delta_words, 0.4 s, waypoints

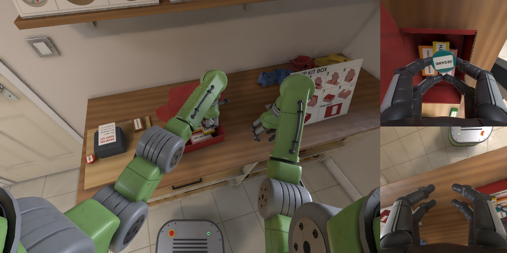R 300 570 352, 0 100 0, -100 0 0, 32, tips 18 -24 146, 18 24 147, -18 24 147, -18 -24 147. L 79 631 456, -1 100 0, 34 0 -94, 35, tips 18 25 146, 18 -26 146, -18 -7 141, -18 7 141. Base. Head 0 55. Camera 741, 0 82 57, 100 0 0

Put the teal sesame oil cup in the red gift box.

R right 0 tipaway 0 close 1t500501500i500500500m500499499r500500500 L down 5 away 1 tipaway 0 close 15t500486496i500521494m500502499r500498499 B500500500
